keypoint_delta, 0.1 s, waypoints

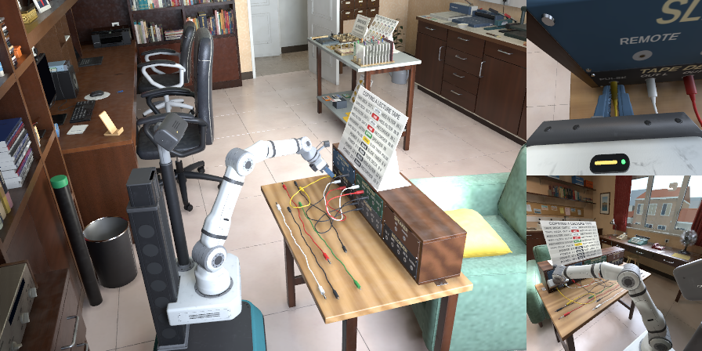R 253 1060 1983, 61 78 15, 23 0 -97, 10. Camera 1862, -3 47 88, 100 7 0

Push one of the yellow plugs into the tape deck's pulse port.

R500502499501496516508496488
